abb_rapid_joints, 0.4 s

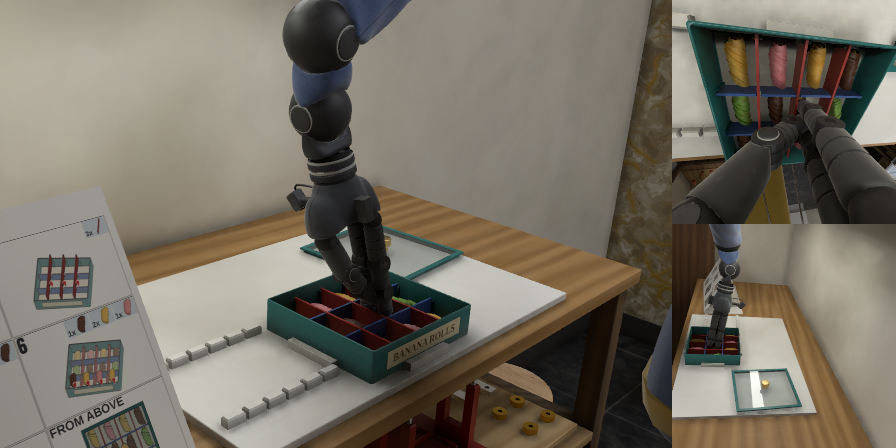R joints 108 12 -128 110 -63 16 -89, 616 -44 63, -17 -18 -97, 3 -98 17, 0, tips 0 25 173, 15 28 191, -15 29 192. Torso joints 660. Base. Camera -30 718 533, 63 -69 -34, -72 -69 5
MoveAbsJ [108.2,11.9,-127.8,110.1,-62.6,16.2,-88.6], vmax, fine, tool0;
g_MoveTo 0.0;
Set_thumb [0.0,25.0,173.2];
Set_index [15.2,28.2,191.4];
Set_middle [-15.2,28.9,191.7];
Set_torso [660.0];
Set_base [0.0,0.0,0.0];

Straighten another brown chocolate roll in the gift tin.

MoveAbsJ [108.2,12.5,-128.0,110.4,-62.5,15.9,-88.8], vmax, fine, tool0;
Set_thumb [0.0,45.7,157.6];
Set_index [15.2,12.3,189.2];
Set_middle [-15.2,14.2,189.7];
